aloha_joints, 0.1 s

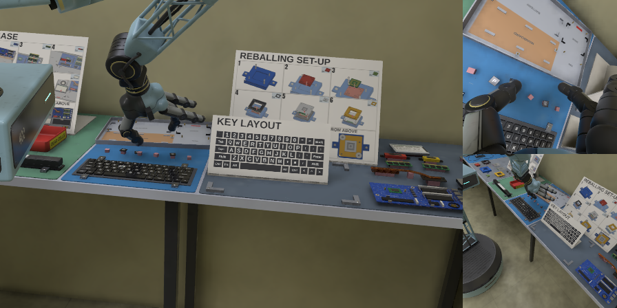R joints -13 68 57 126 44 -47 -30, 369 582 62, 25 52 -82, 92 14 37, 72, tips 0 -48 176, 30 125 157, 0 47 178, -30 125 157. Torso joints 537. Camera 330 -729 501, 18 92 -35, 98 -17 6
[-0.231, 1.195, 0.996, 2.195, 0.759, -0.823, -0.527, 0.47, 0.000, -0.048, 0.176, 0.030, 0.125, 0.157, 0.000, 0.047, 0.178, -0.030, 0.125, 0.157, 0.537]

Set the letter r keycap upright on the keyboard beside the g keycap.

[-0.242, 1.198, 0.993, 2.185, 0.765, -0.823, -0.530, 0.47, 0.000, -0.049, 0.176, 0.030, 0.125, 0.157, 0.000, 0.046, 0.178, -0.030, 0.125, 0.156, 0.537]
